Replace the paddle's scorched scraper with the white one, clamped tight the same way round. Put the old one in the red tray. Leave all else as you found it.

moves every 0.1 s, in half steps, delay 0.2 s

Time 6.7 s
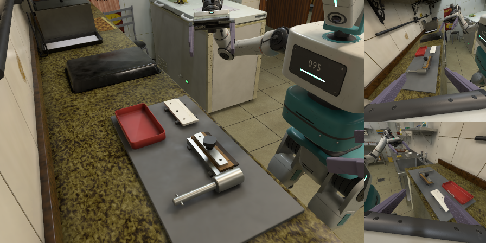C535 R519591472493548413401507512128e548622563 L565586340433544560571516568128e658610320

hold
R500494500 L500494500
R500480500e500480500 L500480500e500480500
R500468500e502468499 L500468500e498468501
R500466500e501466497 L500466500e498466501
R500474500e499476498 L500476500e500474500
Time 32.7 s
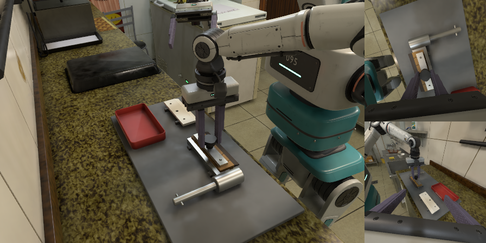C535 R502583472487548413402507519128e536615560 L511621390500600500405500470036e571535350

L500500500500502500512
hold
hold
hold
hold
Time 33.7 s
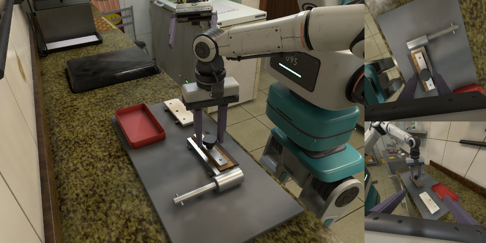C535 R502583472487548413402507519128e536615560 L511621390500600500400500493048e571537348

L500500500500602500500
L501500502500602500500
L500500500500602500500
L502500499500602500500
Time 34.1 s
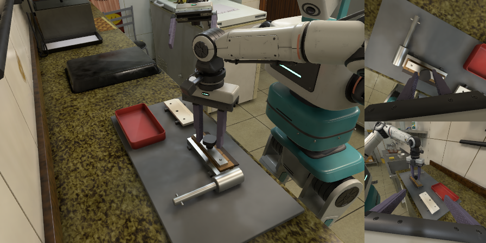C535 R502583472487548413402507519128e536615560 L511621390500600500424500565048e569542344

L500500500501602502500
L500500500501602502500e495520487
L499500498500602500500
L500502500500602500500
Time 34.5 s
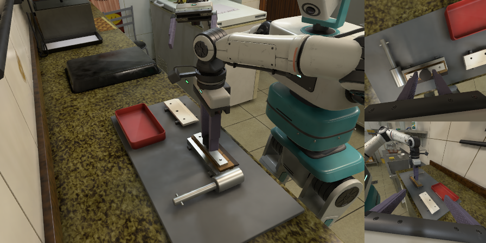C535 R502583472487548413402507519128e536615560 L511621390500600500493500600048e567548340

L500502500500600500500
L500500500500600500500e494516494
L500498500500602500500
L500500500500602500500
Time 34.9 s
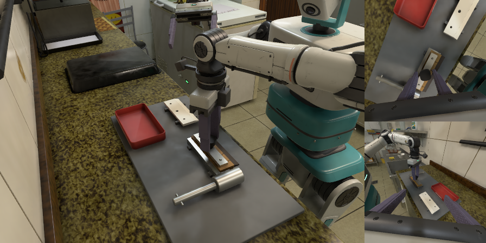C535 R502583472487548413402507519128e536615560 L511621390500600500565500576048e565553338

L500502500500602500500
L500500500500602500500
L500500500500602500500e495512499
L500500500500602500500
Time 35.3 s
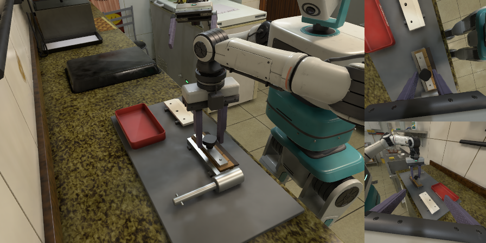C535 R502583472487548413402507519128e536615560 L511621390500600500600500507048e564558337

L500500500500602500500
L500500500500602500500
L500500500500602500500
L500500500500602500500e494510501
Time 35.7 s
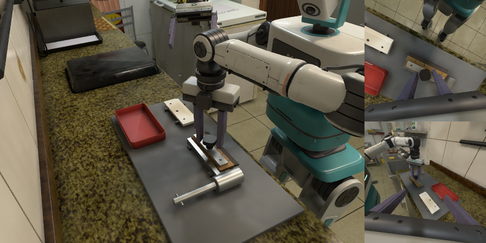C535 R502583472487548413402507519128e536615560 L511621390500600500582500442048e563560336

L500500500498602501500
L500500500498602501500
L500500500500578500500
L500500500500536500500
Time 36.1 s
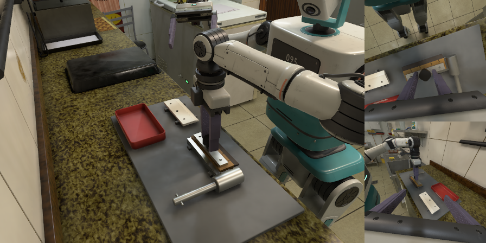C535 R502583472487548413402507519128e536615560 L511621390500600500517500401048e562564336

hold
hold
L500500500500500500460
L500500500500500500460
L500500500500500500460
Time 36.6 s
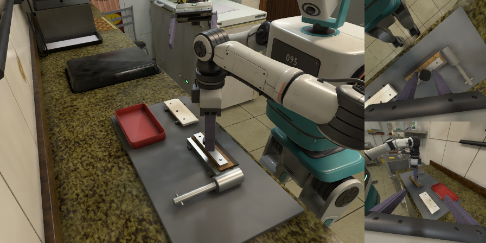C535 R502583472487548413402507519128e536615560 L511621390500600500491500400048e561565336

hold
L500500500500500500460
L499500498500498500490
L499500498500476500490
L500500500500434500490
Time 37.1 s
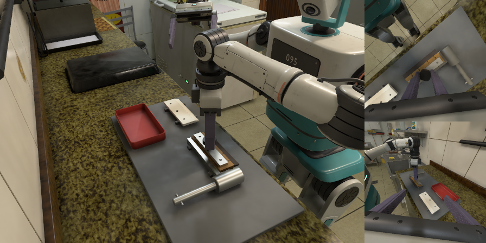C535 R502583472487548413402507519128e536615560 L511621390500600500491500400036e561565336

L500500500500406500500e505480504
L499500498500400500500
L499500498500398500500
L499500498500398500500
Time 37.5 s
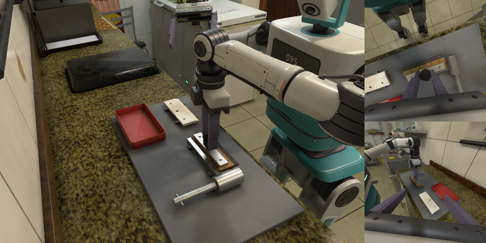C535 R502583472487548413402507519128e536615560 L511621390500600500542500409036e562562336

L499500498500398500500e506482503
L499500498500398500500
L499500498500398500500
L499500498500398500500e507480505
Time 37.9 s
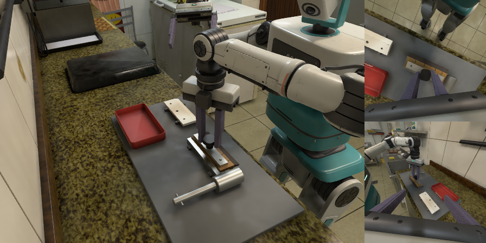C535 R502583472487548413402507519128e536615560 L511621390500600500594500466036e563559337

L500500500500398500500
L502500499500398500500
L502500499500398500500
L502500499500398500500e508476507
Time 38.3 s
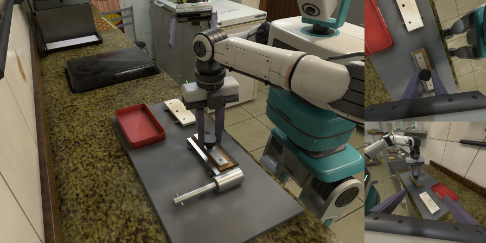C535 R502583472487548413402507519128e536615560 L511621390500600500594500533036e564556338

L502500499500398500500
L502500499500398500500
L502500499500398500500
L502500499500398500500e510474513
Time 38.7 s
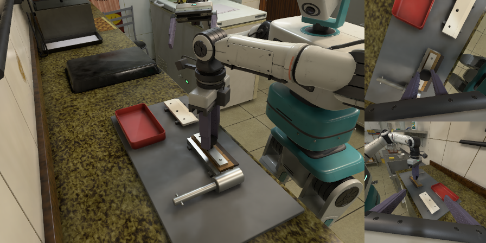C535 R502583472487548413402507519128e536615560 L511621390500600500534500594036e566550340

L502500499500398500500
L500500500500398500500
L500500500500398500500
L500500500500398500500
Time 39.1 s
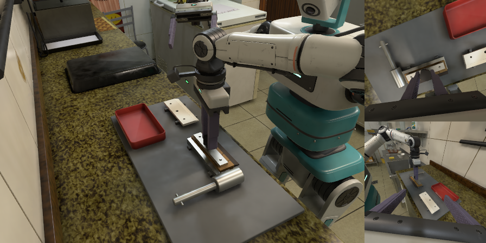C535 R502583472487548413402507519128e536615560 L511621390500600500458500591036e568545342

L500500500500398500500e511470519
L500500500500398500500
L500500500500398500500
L500500500500398500500
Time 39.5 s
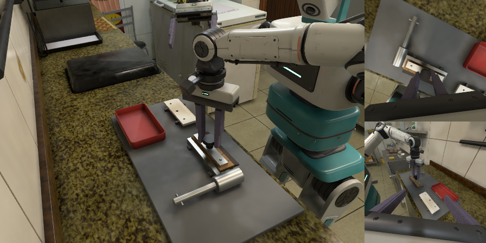C535 R502583472487548413402507519128e536615560 L511621390500600500406500534036e570539346

L500500500500422500500
L500500500500464500500
L500500500500490500500
hold
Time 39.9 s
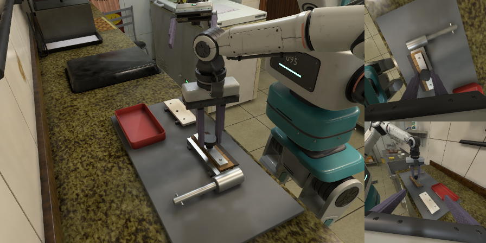C535 R502583472487548413402507519128e536615560 L511621390500600500404500471036e571535350

hold
L500500500500502500512
hold
L500500500500500500500
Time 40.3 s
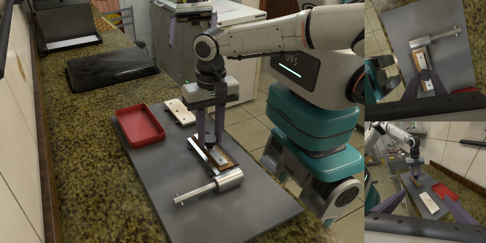C535 R502583472487548413402507519128e536615560 L511621390500600500405500470036e572535350

hold
hold
hold
L500500500500524500500
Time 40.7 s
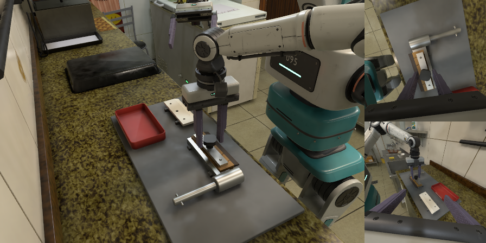C535 R502583472487548413402507519128e536615560 L511621390500600500405500470048e571535350

L500500500500566500500
L500500500500592500500
L500500500500600500500e492522482
L500500500500602500500
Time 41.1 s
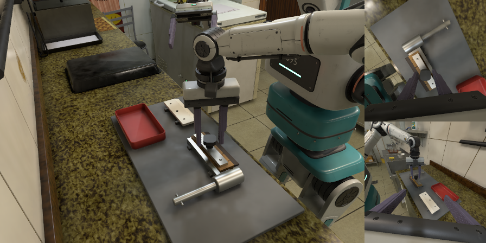C535 R502583472487548413402507519128e536615560 L511621390500600500401500512048e570539347

L500500500500602500500
L499502498500602500500
L500502500500602500500
L500500500500602500500e494520490
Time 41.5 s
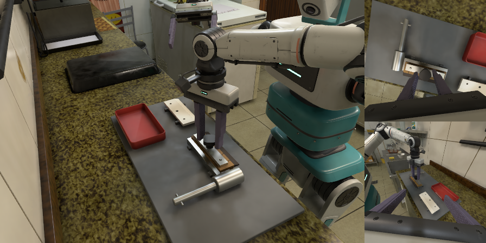C535 R502583472487548413402507519128e536615560 L511621390500600500439500579048e568544343

L500500500500602500500
L500500500500602500500
L500500500500602500500
L500500500500602500500
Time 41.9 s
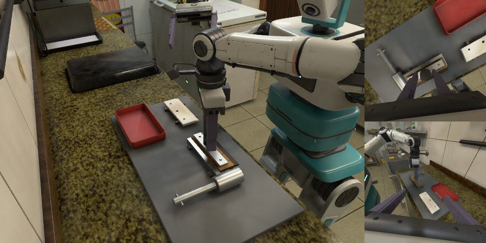C535 R502583472487548413402507519128e536615560 L511621390500600500503500600048e567548341

L500500500500600500500e495516491
L500500500500600500500
L500500500500602500500
L500502500502602499500
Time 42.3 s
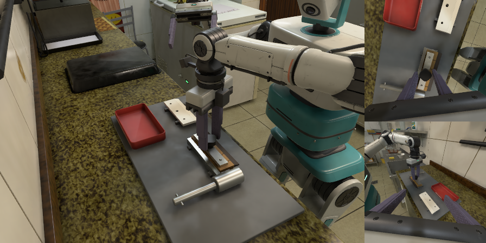C535 R502583472487548413402507519128e536615560 L511621390500600500579500562048e565554338

L500502500500602500500e495516496
L500500500500602500500
L501498502500602500500
L500500500500602500500
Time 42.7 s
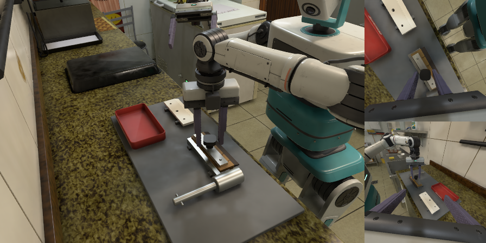C535 R502583472487548413402507519128e536615560 L511621390500600500599500488048e564558337

L500502500500602500500e495514499
L500500500500602500500
L500500500500602500500
L500500500500602500500
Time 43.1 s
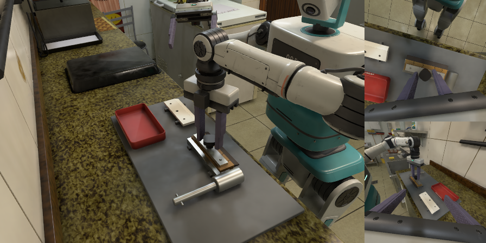C535 R502583472487548413402507519128e536615560 L511621390500600500569500427048e563561336

L500500500500602500500e496510500
L500500500498578501500
L500500500498536501500
hold
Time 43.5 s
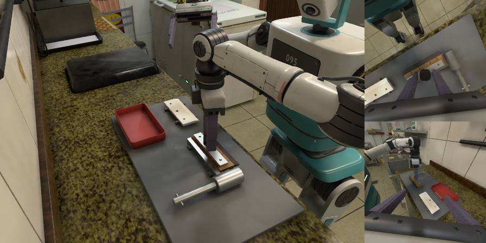C535 R502583472487548413402507519128e536615560 L511621390500600500495500400048e561565336

hold
L500500500500500500460
L500500500500500500460
L500500500500500500460
L500500500500500500464
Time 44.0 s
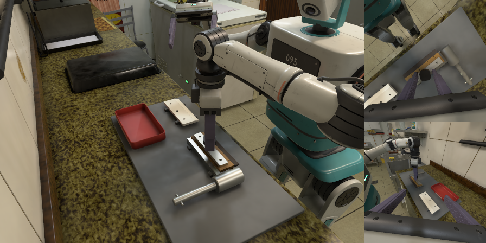C535 R502583472487548413402507519128e536615560 L511621390500600500491500400044e561565336

hold
hold
L500500500500476500500
L500500500500432500500
L500500500500402500500
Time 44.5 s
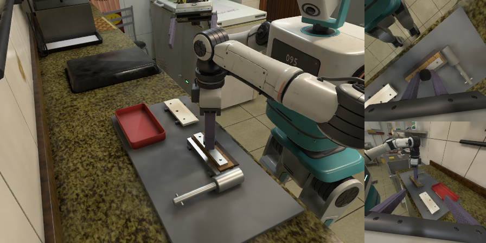C535 R502583472487548413402507519128e536615560 L511621390500600500498500400036e561565336

L500500500500396500500
L500500500500394500500e508478502
L500500500500394500500
L500500500500394500500
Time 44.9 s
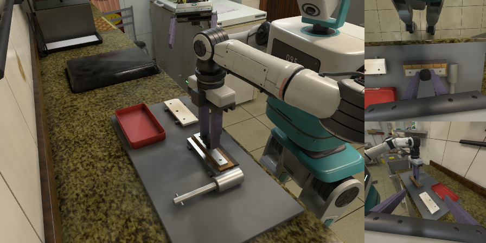C535 R502583472487548413402507519128e536615560 L511621390500600500569500427036e562562336

L500500500500394500500
L500500500500394500500e508480502
L500500500500394500500
L500500500500396500500
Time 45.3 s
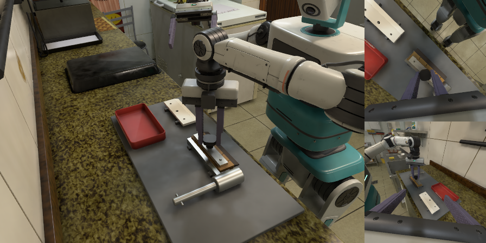C535 R502583472487548413402507519128e536615560 L511621390500600500600500500036e564558337

L500500500500394500500
L500500500500394500500e512476505
L500500500500394500500
L500500500500394500500
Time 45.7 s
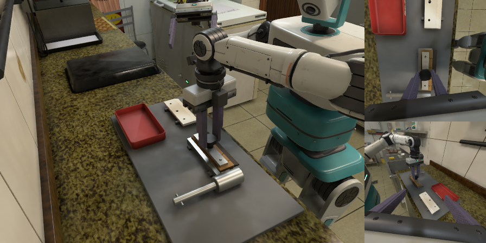C535 R502583472487548413402507519128e536615560 L511621390500600500569500573036e565553338

L500500500500394500500
L500500500500394500500e510472513
L500500500500394500500
L500500500500396500500
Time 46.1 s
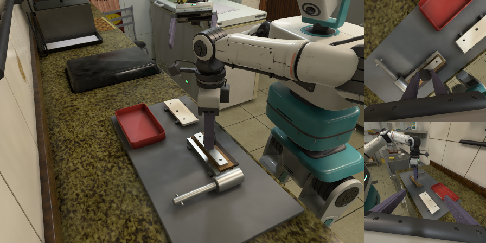C535 R502583472487548413402507519128e536615560 L511621390500600500494500600036e567548341

L500500500500396500500
L500500500500394500500
L500500500500394500500e511470519
L500500500500394500500
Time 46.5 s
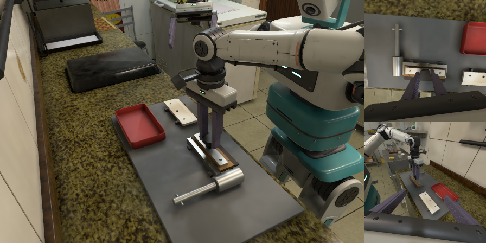C535 R502583472487548413402507519128e536615560 L511621390500600500424500565036e569543343

L500500500500394500500
L500498500500418500500
L500494500500462500500
L500492500
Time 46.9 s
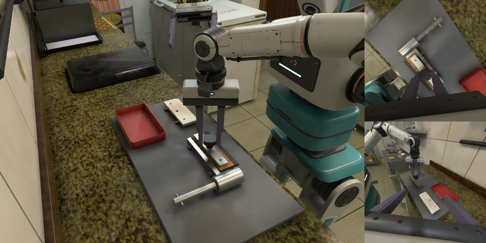C535 R502583472487548413402507519128e536615560 L511621390500600500400500501036e571538347

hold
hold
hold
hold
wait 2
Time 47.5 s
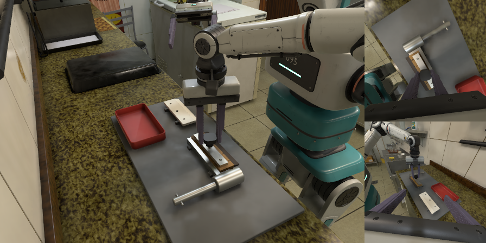C535 R502583472487548413402507519128e536615560 L511620390500600500400500492036e571537348

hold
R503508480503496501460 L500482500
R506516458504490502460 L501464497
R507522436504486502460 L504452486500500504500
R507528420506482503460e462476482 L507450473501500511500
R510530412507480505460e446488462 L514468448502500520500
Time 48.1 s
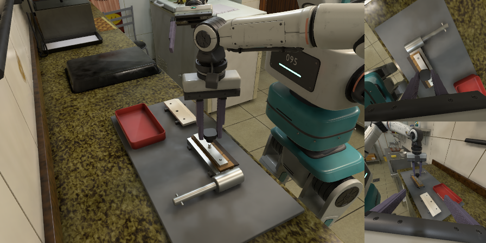C535 R502586463493550414401506512105e534611560 L511613389498600500400498492037e574535347

R510530409506478503460e434506436 L519492425502500529500
R511532406506478503480 L524502417503500530500e600528413
R509532407506480503500 L525502419503500530500e600556409
R508532408507480505500 L522500418503500533500e599580411
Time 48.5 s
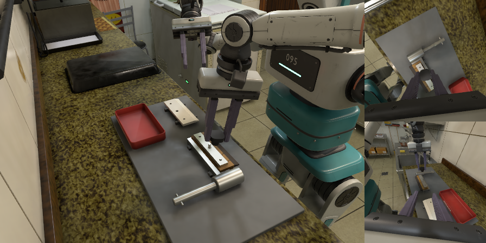C535 R504594443505555417400503496046e520611547 L515609374479598502403479492036e592537332

R509532410507478505500 L522500418503500533500e601592422
R510532409506478503500 L523500420502500531500e600606434
R509532410506480503500 L523502423502498531500
R509534410507480505500 L519516432503498530500
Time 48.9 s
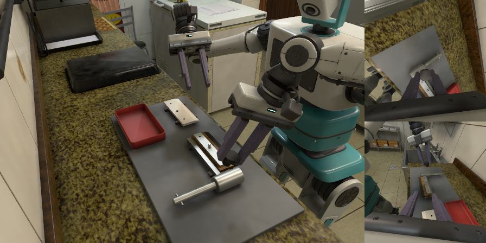C535 R506600425516560421402501481046e511612533 L519609358457590505410458492036e609551318

R510532412507480505500 L512530449503500530500
R508530417506482503500 L505544472503500530500
R505528428506484503500 L499550489502500529500
R503520445504488502500 L498542497500500521500
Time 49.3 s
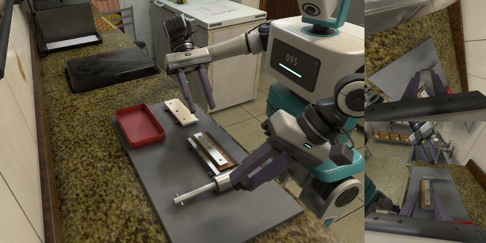C535 R508608403528565430407500464046e503611508 L523615345434575507425435490036e634581310

R503512464501492502500 L498528501501500513500
R500506484 L498514501
L500504500
hold
